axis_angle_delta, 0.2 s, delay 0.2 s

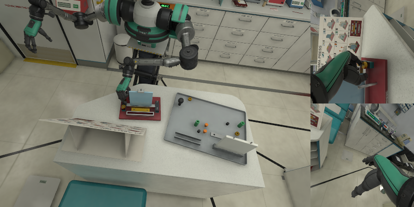R 400 -521 222, -1 0 -100, 98 -20 -1, 96, tips 15 -12 123, 21 106 124, 4 106 125, -13 107 122, -28 104 102. L 499 27 54, 31 47 -83, -86 51 -3, 11, tips 15 -29 124, 15 -68 126, 7 -43 74, -10 -40 66, -21 -39 59. Base. Camera 1013 278 868, -55 -8 -83, -26 96 8

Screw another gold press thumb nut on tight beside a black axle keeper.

right position: -0.1 0.0 0.0; thumb: 0.0 0.0 0.0
left position: -0.8 -2.0 0.1; rotation: 0.03 0.82 -0.57 0.2; gripper: 1.4; thumb: -0.1 0.3 0.0; index: 0.0 0.0 0.0; middle: 0.0 0.0 0.0; ring: 0.0 -0.1 0.0; little: 0.0 0.0 0.1
